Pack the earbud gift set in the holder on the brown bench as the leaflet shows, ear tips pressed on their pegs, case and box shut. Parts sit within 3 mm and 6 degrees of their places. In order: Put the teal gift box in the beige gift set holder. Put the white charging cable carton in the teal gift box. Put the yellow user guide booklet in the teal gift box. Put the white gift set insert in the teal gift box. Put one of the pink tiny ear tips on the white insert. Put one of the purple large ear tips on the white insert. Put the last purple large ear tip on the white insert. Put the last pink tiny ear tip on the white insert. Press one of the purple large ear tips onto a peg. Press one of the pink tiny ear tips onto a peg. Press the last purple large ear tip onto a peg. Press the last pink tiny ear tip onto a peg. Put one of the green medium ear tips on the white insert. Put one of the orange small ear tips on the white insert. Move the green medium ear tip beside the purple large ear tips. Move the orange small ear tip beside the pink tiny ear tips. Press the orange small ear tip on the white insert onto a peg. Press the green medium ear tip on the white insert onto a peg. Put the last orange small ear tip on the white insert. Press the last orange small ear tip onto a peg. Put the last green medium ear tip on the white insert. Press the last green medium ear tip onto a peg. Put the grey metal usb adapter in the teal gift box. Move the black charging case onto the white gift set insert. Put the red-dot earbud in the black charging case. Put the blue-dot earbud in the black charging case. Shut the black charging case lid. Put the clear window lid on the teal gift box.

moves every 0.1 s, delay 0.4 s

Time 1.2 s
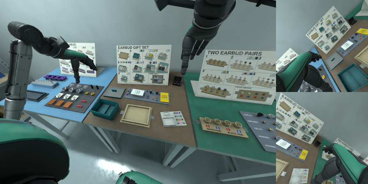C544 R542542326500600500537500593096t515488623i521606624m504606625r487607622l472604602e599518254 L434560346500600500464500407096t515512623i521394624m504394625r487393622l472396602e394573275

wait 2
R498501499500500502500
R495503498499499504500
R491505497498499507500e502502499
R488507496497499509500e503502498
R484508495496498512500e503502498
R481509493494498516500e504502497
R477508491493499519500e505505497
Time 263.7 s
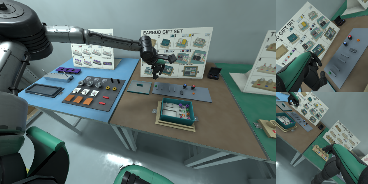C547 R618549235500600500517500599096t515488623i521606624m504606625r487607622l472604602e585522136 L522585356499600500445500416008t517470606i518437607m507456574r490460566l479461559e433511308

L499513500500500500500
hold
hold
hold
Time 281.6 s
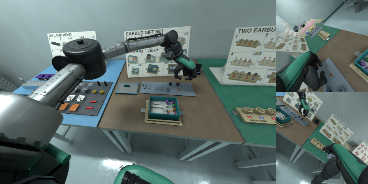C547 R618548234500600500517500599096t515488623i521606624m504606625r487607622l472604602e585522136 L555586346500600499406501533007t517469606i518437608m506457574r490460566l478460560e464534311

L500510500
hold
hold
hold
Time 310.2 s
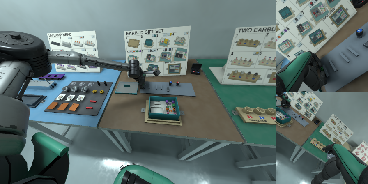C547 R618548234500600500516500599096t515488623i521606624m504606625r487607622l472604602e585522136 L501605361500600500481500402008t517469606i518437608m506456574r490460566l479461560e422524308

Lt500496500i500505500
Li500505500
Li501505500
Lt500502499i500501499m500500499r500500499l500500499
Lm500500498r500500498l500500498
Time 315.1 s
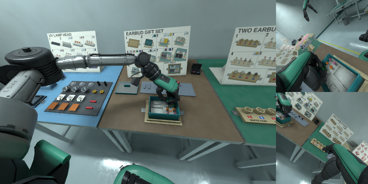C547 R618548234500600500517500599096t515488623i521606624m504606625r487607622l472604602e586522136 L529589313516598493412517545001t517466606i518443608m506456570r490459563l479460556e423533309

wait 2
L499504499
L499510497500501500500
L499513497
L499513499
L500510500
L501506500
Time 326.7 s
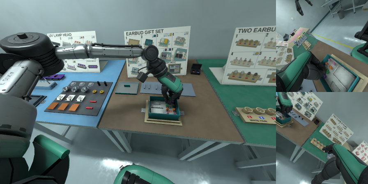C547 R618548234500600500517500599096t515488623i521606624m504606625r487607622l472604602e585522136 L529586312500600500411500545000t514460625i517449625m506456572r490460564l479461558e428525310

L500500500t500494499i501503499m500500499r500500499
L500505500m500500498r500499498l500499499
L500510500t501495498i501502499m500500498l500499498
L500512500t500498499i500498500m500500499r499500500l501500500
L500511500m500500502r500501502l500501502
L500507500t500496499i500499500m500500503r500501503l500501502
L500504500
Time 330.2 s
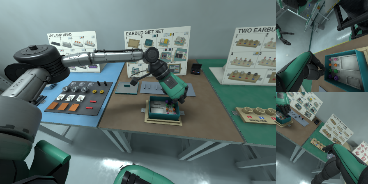C547 R618548234500600500516500599096t515488623i521606624m504606625r487607622l472604602e586522136 L535585311537591519454500589000t509458624i518451625m506457574r490459566l479461559e428533311

Lm500500497r500500497l500499498
Lt505500500i500498501m500500499r499500499l500499500
Lt504500500i499497501m500500501r500500501l500500501
Lt504500500i500497501m500500503r500500502l500501502
Li500498500r500500502
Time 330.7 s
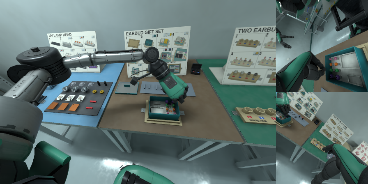C547 R618548234500600500517500599096t515488623i521606624m504606625r487607622l472604602e585522136 L536585311540590519458500591000t509457623i519452625m506456570r490459563l479460556e428534311

Lt504496499i501502499m500500501r499500500
Li500502499m500500498r500500499l501500499
Lt503497499r500500498
L500496500500498500500t502504500i499496501m500500499r500500499
L500493502500496500500t502516501i498484502m500500502r500500502l500500502
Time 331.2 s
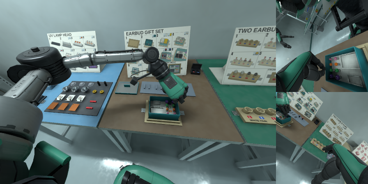C547 R618548234500600500517500599096t515488623i521606624m504606625r487607622l472604602e585522136 L536585311540590519458500591000t511458623i519450625m506456572r490460564l478461557e428534311

L500494504500492501500t502523501i500476501m500500504
L501497506499487502500i498481500r500500502
L502499507498483502500t501510500r500500502l500500502
L502500508498482502500t501503500i498498499l500500501e495487498
L501500509499481502500t501500500e497486498
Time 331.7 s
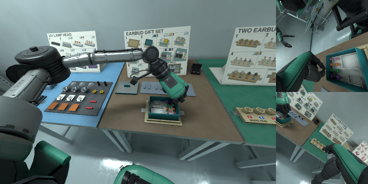C547 R618548234500600500517500599096t515488623i521606624m504606625r487607622l472604602e585522136 L536583311539590520455500589000t512463623i518444626m506456571r490460563l479461557e428533311

L501499509499481502500e497486498
L502499508499481501500t501499500
L502500508498481501500
L502500508498481501500t501499500i499501500
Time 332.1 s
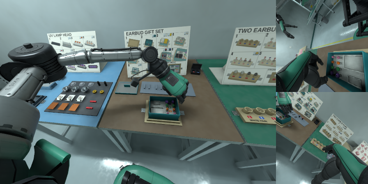C547 R618548234500600500517500599096t515488623i521606624m504606625r487607622l472604602e586522136 L536583315530592526435500576025t514481624i516426626m506456574r490460566l478461560e426528310

L501499509498481501500
L501499509498481501500
L502500509498480501500e508484499
L502500509498480501500e510484499
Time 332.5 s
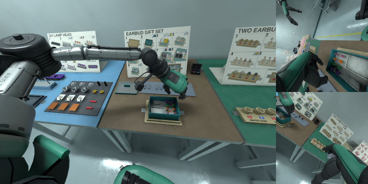C547 R618548234500600500516500599096t515488623i521606624m504606625r487607622l472604602e586522136 L536583319521593531417500555024t514480624i516426626m506456574r490460566l478461559e426524309

L502499509498481501500e509487499
L501499509498481501500e508488499
L501500510498480501500
L501501510497480501500
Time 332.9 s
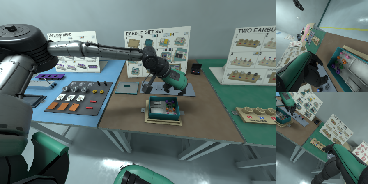C547 R618548234500600500516500599096t515488623i521606624m504606625r487607622l472604602e586522136 L537583322512594533406500534023t515480624i515427626m506456574r490460566l478461559e428519309

L502499510498481500500
L502499509498481500500
L501499509498481500500
L501500510498481499500
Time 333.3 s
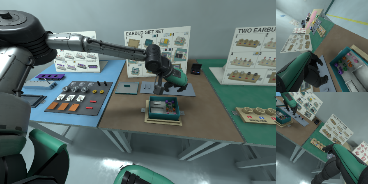C547 R618548234500600500516500599096t515488623i521606624m504606625r487607622l472604602e586522136 L537583326501595531400500503023t515480624i515427626m506456574r490460566l478461559e432514309

L501500510498481499500e512496500
L501500510498480500500
L502499510498480500500
L501500510498481499500
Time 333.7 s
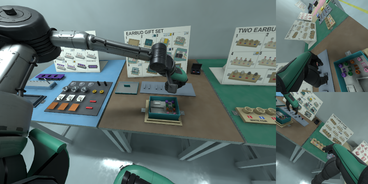C547 R618548234500600500516500599096t515488623i521606624m504606625r487607622l472604602e585522136 L537583330493596527403500476023t515480624i515427626m506456574r490460566l478461559e436514309

L501500510498481499500
L501500510498481499500
L501500510499481499500
L501500510499481499500e514498500
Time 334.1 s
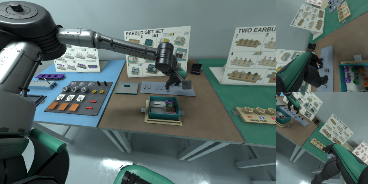C547 R618548234500600500517500599096t515488623i521606624m504606625r487607622l472604602e585522136 L538583334488597522412500453023t515480624i515427626m506456574r490460566l478461559e440513310

L501500510499481499500e516496499
L501499510499481498500
L501499510499481498500
L500500510499481498500
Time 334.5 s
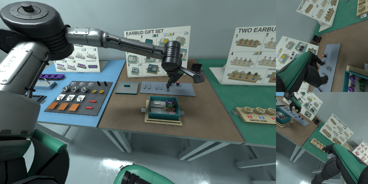C547 R618548234500600500517500599096t515488623i521606624m504606625r487607622l472604602e586522136 L538583338485598516427500431023t515480624i515427626m506456574r490460566l478461559e445513310

L500500510499481499500
L500500510499480498500
L501501509500481498500
L501510507500485499500
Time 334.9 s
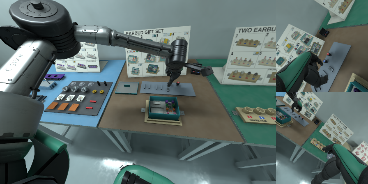C547 R618548234500600500517500599096t515488623i521606624m504606625r487607622l472604602e585522136 L538583342484598509449500414023t515480624i515427626m506456574r490460566l478461559e451512310

L500518505500489499500e513507500
L500521503500494499500
L499517502
L500512500500500500500
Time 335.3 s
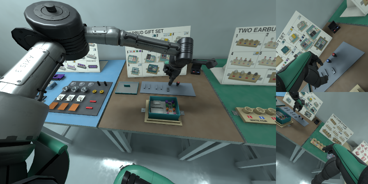C547 R618548234500600500517500599096t515488623i521606624m504606625r487607622l472604602e585522136 L538583346486599504474500403023t515480624i515427626m506456574r490460566l478461559e456514310

L500504500
hold
hold
hold
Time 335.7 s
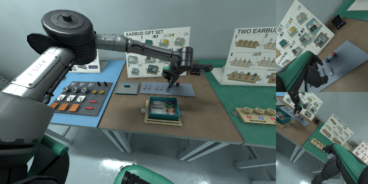C547 R618549235500600500517500599096t515488623i521606624m504606625r487607622l472604602e586522136 L539591347486599502484500401023t515480624i515427626m506456574r490460566l478461559e460518310

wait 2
L499506499
L499513498500499500500
L498518498
L499517500
L499516500
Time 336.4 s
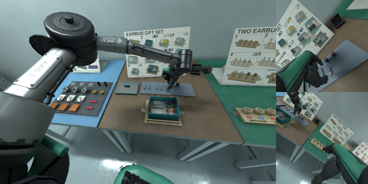C547 R618549235500600500517500599096t515488623i521606624m504606625r487607622l472604602e586522136 L539592347486599502484500401023t515480624i515427626m506456574r490460566l478461559e460519310

L500513500
L500507500
hold
hold
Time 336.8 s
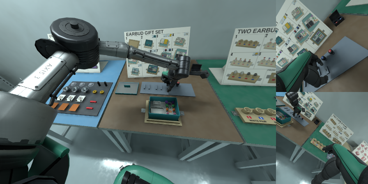C547 R618549235500600500517500599096t515488623i521606624m504606625r487607622l472604602e586522136 L538598347486599502485500401023t515480624i515427626m506456574r490460566l478461559e461522311

hold
L500502499
L500500498t500498500i500502500
L500499499t500492500i500508500
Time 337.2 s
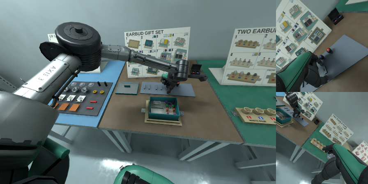C547 R618549235500600500517500599096t515488623i521606624m504606625r487607622l472604602e586522136 L538601347486599503485501401022t515480624i515428625m506456574r490460566l478461559e462523311

Lt500489500i501513500e502495499
Lt500492500i501509500
L500500499t500497499i501505498m500500499r500500499l500500499
Lm500500497r500500497l501500498
Ll501500497
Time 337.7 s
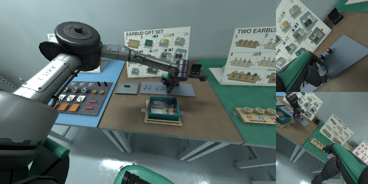C547 R618549235500600500517500599096t515488623i521606624m504606625r487607622l472604602e586522136 L538601347486599503485501401016t515475624i514431626m506457574r490460566l478461559e461523311

Lm500500497r500500497
hold
Lt501496500i500503500m500500498r500499498l500499498
hold
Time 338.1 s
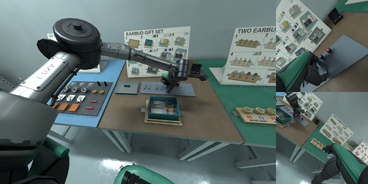C547 R618548235500600500517500599096t515488623i521606624m504606625r487607622l472604602e586522136 L538600347486599502485500401013t515473624i515434625m506456572r490460564l479461558e462522311

L500499500
L500494500
L500487500
L500476500
L499468500
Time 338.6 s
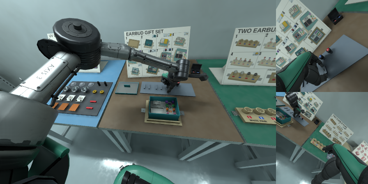C547 R618548235500600500517500599096t515488623i521606624m504606625r487607622l472604602e586522136 L538600347486599502485500401013t515473624i515434625m507456569r490459561l479460555e462522311

L498462498500504500500
L496464495499508501500
L494476492499513501500e480485498
L492490490499517500500
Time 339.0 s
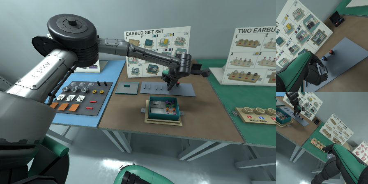C547 R618548234500600500517500599096t515488623i521606624m504606625r487607622l472604602e585522136 L538594346486599502485500401013t515473625i515434625m507456569r490459561l479460555e461520310

L491498489499519500500
L490500489498519500500
L491500488498519500500
L491499488499520500500
